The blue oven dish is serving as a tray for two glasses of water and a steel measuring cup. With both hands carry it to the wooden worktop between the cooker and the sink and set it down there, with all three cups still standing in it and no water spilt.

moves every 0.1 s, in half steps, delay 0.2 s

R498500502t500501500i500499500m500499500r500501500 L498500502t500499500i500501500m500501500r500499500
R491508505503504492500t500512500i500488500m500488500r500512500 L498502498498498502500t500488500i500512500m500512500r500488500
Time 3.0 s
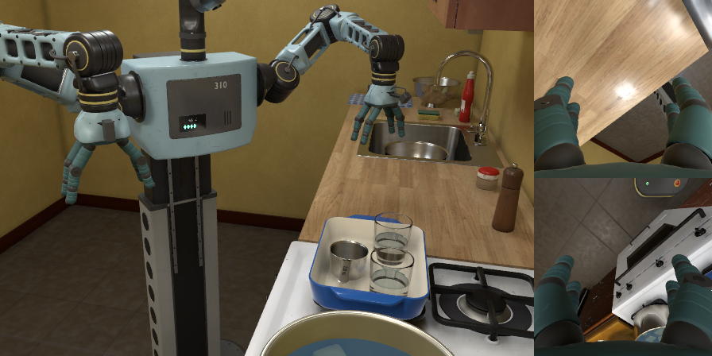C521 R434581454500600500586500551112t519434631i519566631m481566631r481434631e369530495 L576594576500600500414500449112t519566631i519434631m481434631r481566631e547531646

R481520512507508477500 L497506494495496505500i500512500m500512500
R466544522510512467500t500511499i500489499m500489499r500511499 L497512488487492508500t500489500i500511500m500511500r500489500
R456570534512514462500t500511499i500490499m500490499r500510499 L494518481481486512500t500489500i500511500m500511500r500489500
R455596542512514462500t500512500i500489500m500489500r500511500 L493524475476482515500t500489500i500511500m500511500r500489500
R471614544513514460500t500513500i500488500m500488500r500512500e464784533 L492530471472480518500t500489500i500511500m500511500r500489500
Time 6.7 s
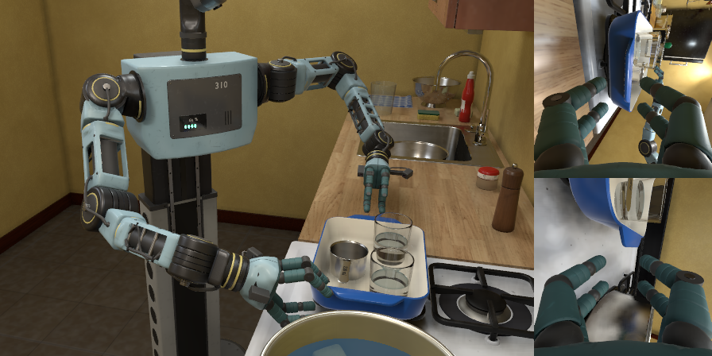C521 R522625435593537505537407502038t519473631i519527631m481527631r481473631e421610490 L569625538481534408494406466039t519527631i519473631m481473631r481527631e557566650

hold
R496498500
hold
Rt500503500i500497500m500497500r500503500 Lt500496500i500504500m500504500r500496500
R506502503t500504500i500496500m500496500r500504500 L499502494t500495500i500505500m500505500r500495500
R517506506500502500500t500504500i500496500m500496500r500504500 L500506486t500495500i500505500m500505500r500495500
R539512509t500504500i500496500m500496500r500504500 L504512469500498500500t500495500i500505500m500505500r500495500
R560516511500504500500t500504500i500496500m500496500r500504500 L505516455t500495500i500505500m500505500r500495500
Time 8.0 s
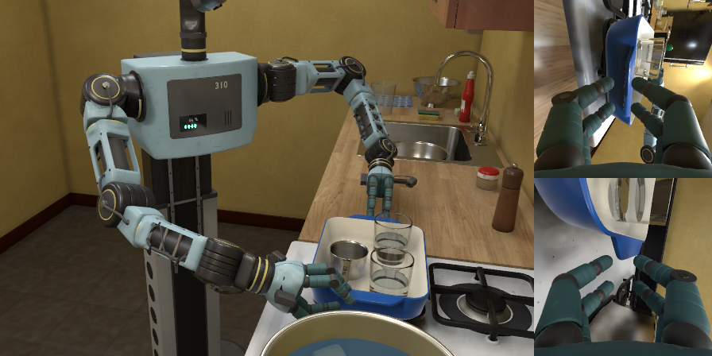C521 R537629436593537502537407501021t519482631i519519631m481519631r481481631e434606491 L570628527482534408494406467017t519516631i519483631m481483631r481517631e565569640

R529498505500504500500t500504500i500496500m500496500r500504500 L493498477t500495500i500505500m500505500r500495500
R514498502t500504500i500496500m500496500r500504500 L494498487t500495500i500505500m500505500r500495500
Rt500504500i500496500m500496500r500504500 Lt500499500i500505500m500505500r500495500
Rt500504500i500496500m500496500r500504500 Lt500493497i500511496m500511496r500490496
R498498500t500504500i500496500m500496500r500504500 Lt500484491i500524486m500524486r500478487
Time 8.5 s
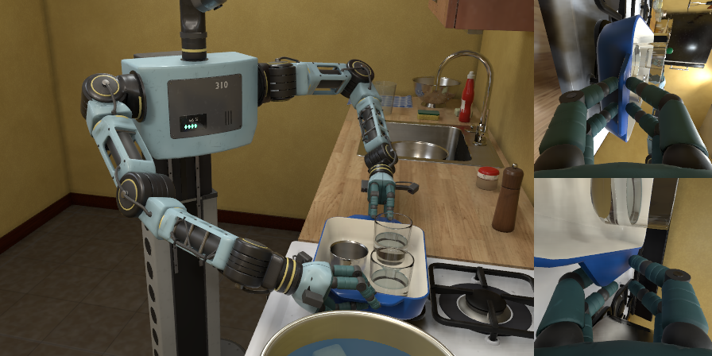C521 R545629437593537500537407500010t519487631i519514631m481514631r481486631e440602491 L569629521484534407494406467006t519510632i519489631m481489631r481511631e567569636

Rt500499500i500501500m500496500r500504500 Lt500476486i500534476m500534476r500467477
Rm500496500r500504500 Lt500477486i500535475m500534475r500468477
Rm500496501r500504501 Lr500469478
Rt500501500i500499500m500498500r500502500 Lt500479488
Rt500509496i500487495m500489494r500511494 Lr500470479
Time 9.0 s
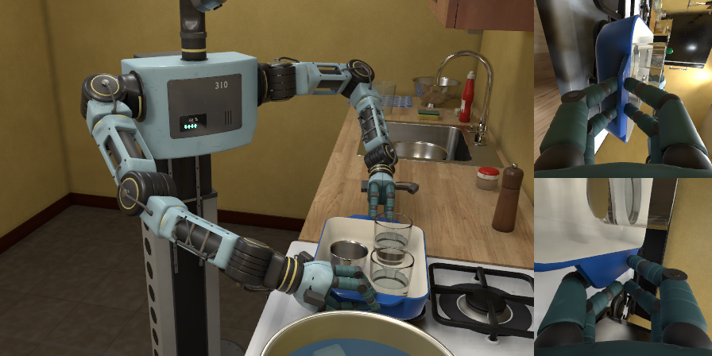C521 R545629437593537500537407500008t519489631i519512631m481508631r481492631e440601491 L569629521484534407494406467001t519507630i519490631m481490631r481508630e568569636

Rt500518491i500474486m500476485r500524485
Rt500524486i500465477m500467475r500533475
Rm500468476r500532476
Ri500468479
Rm500469477r500531477
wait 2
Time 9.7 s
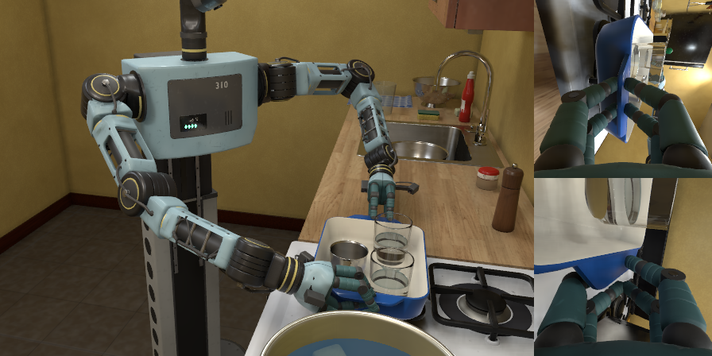C521 R545629437593537500537407500001t519491630i519509630m481505630r481495630e440601491 L569629521484534407494406467001t519507630i519490631m481490631r481508630e568569636

R496494500 L496494500
R496488500 L496488500
R496476500 L496478500
R494466501 L496466500m500535475r500470480
R494460503 L494462503
R491458505i500473482 L493464505
R489464507 L493468509
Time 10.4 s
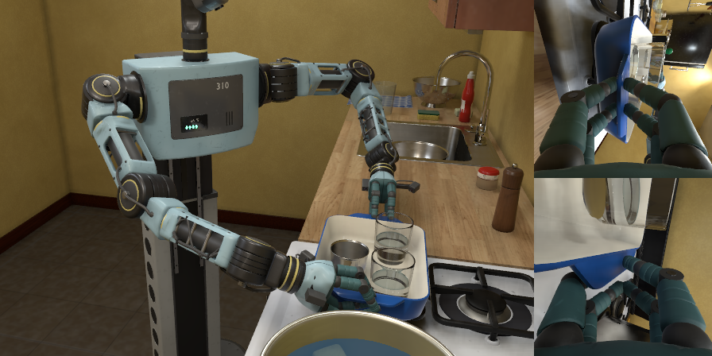C521 R546628436593538500538407500001t519488631i519506629m481505630r481495630e439602491 L569627520484534408494406466001t519506629i519490631m481490631r481507630e567569637

R491474505 L495478507
Lt500481489i500535474m500535474
hold
hold
R492490503500500500500
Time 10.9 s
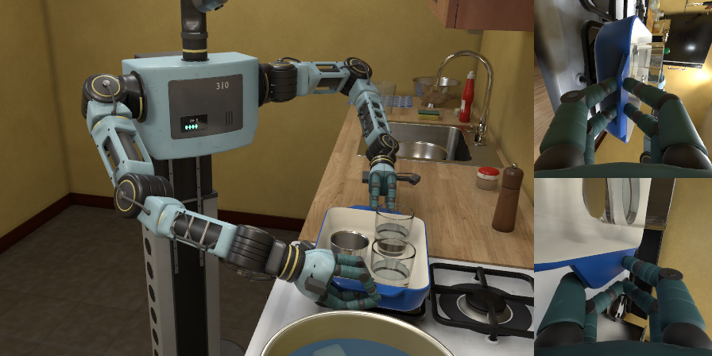C521 R545623437593538500538407500001t519488631i519505629m481505630r481495630e438602490 L569623520483534407494406466001t519506630i519490631m481490631r481507630e566568639

hold
R491490505
hold
hold
Rt500526485i500474483
